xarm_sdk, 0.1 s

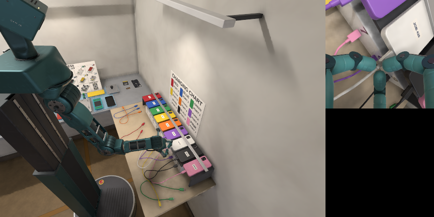R 535 88 111, 56 23 -80, 71 -64 31, 12, tips 0 -15 136, 12 7 135, -12 7 136. Base. Camera 445 -524 1016, 5 74 -67, 100 -4 3
arm.set_servo_cartesian([535.1, 87.9, 111.3, 158.8, -31.5, 59.3])
arm.set_gripper_position(66)
arm.move_thumb(0.0, -14.8, 135.7)
arm.move_index(11.6, 6.7, 135.3)
arm.move_middle(-12.2, 7.0, 135.7)
base.move(0.0, 0.0, 0.0)

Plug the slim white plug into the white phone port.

arm.set_servo_cartesian([534.7, 87.7, 111.5, 158.8, -31.5, 59.3])
arm.set_gripper_position(94)
arm.move_thumb(0.0, -16.9, 136.1)
arm.move_index(13.6, 7.5, 135.9)
arm.move_middle(-14.7, 8.6, 136.4)
base.move(-0.2, 0.0, 0.0)
